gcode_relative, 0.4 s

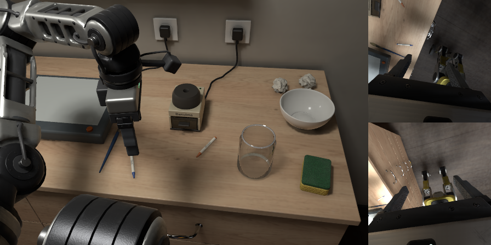R 341 7 304, 0 0 -100, 0 -100 0, 110. L 224 359 257, 1 0 -100, 20 -98 1, 84. Camera 409 -80 705, -14 72 -68, 99 16 -4

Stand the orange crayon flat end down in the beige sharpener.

T2 G91 G1 X34.2 Y69.5 Z-45.9 A1.2 B-5.5 C15.5 S61.0
